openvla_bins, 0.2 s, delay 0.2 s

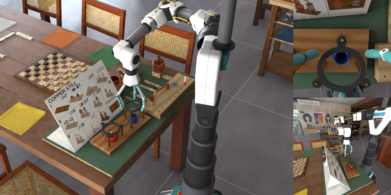R -72 37 2118, 1 78 62, 93 -24 28, 102, tips 0 -56 200, 48 28 199, -52 30 200. Base. Camera 1496, 0 -78 -63

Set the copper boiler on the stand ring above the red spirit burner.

129 117 123 128 128 128 145 128 130 128 126 127 128 130 127 128 128 128 128
